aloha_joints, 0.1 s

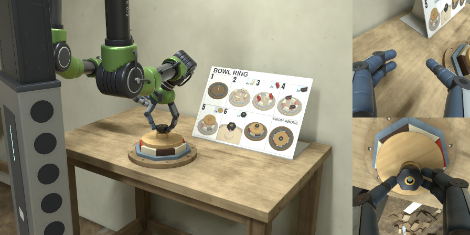R joints -26 -8 101 39 -105 76, 326 -28 109, 0 0 -100, 72 -69 0, 39, tips 0 -32 145, 12 26 147, -12 23 147. L joints 37 -18 97 59 -105 4, 403 220 132, 71 -41 -57, -50 -87 0, 52, tips 0 35 145, 12 -34 147, -12 -34 146. Torso joints 807. Base. Camera -436 -1231 600, 54 79 -31, 83 -56 0
[0.650, -0.316, 1.701, 1.029, -1.833, 0.067, 0.41, 0.000, 0.035, 0.145, 0.012, -0.034, 0.147, -0.012, -0.034, 0.146, -0.451, -0.140, 1.764, 0.675, -1.838, 1.328, 0.31, 0.000, -0.032, 0.145, 0.012, 0.026, 0.147, -0.012, 0.023, 0.147, 0.807, 0.000, 0.000, 0.000]

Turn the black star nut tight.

[0.651, -0.317, 1.701, 1.029, -1.833, 0.067, 0.41, 0.000, 0.035, 0.145, 0.012, -0.034, 0.147, -0.012, -0.034, 0.147, -0.453, -0.140, 1.765, 0.676, -1.838, 1.329, 0.18, 0.000, -0.015, 0.141, 0.012, 0.016, 0.144, -0.012, 0.016, 0.144, 0.807, 0.000, 0.000, 0.000]
